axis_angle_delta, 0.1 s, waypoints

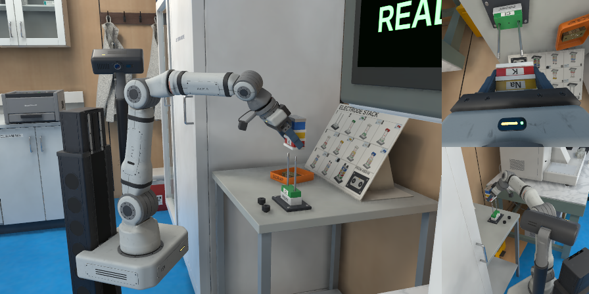R 600 33 197, 54 34 -77, -52 85 0, 72. Base. Camera 776 -1106 430, -33 92 -21, 94 34 -2

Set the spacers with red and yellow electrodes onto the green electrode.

position: -0.2 -0.9 -0.3; rotation: -0.21 -0.04 0.98 1.4; gripper: 6.2
base: 0.0 0.0 0.0
